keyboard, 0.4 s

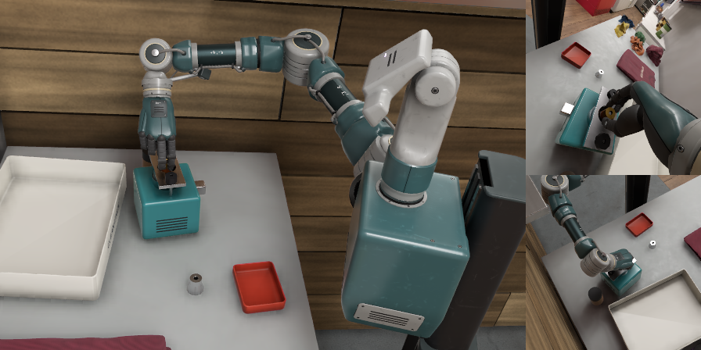R -132 782 1085, 1 100 -2, 17 -2 -99, 20, tips 21 29 124, 25 65 127, 6 63 123, -9 40 58, -22 40 53. Base. Camera 953, 6 59 80, 99 -11 0

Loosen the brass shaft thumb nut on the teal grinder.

> r1 s2 e33 l1 x2 thumb -5 -1 0 index -1 -5 -1 middle 0 -3 3 ring -1 1 8 little 0 -1 7
